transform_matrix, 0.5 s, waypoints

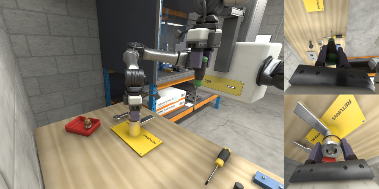R 532 -127 120, 0 0 -100, 44 90 0, 54. L 393 69 366, -1 2 -100, -99 12 1, 28. Base. Camera 804 343 426, -52 -78 -36, -84 55 2
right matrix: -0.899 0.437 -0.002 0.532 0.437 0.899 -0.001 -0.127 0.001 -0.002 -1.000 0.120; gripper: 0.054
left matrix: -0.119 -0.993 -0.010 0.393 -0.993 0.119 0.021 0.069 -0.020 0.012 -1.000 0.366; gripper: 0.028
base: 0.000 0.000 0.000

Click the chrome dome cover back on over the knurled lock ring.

right matrix: -0.899 0.437 -0.001 0.533 0.437 0.899 -0.001 -0.127 0.000 -0.001 -1.000 0.095; gripper: 0.044
left gripper: 0.000
